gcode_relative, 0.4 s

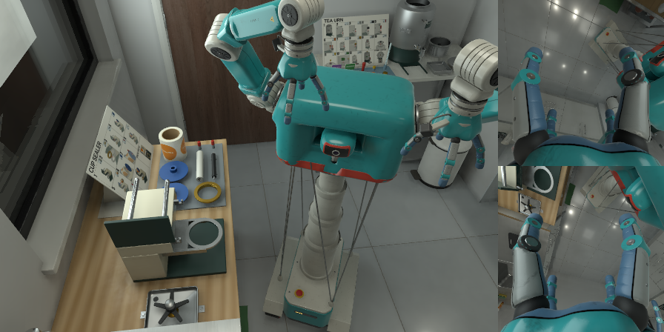R 338 -105 690, 0 0 -100, 0 100 0, 126, tips 0 -73 123, 72 0 123, 0 72 123, -72 0 123. L 398 225 651, 0 0 -100, 0 -100 0, 126, tips 0 73 123, 73 0 123, 0 -73 123, -73 0 123. Base. Camera 1058 32 1190, -67 -24 -70, -31 95 -3

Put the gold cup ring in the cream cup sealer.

T1 G91 G1 X0.4 Y0.1 Z-0.1
T2 G91 G1 X0.8 Y-0.8 Z0.8
M100 (base) 31.5 5.9 -14.2
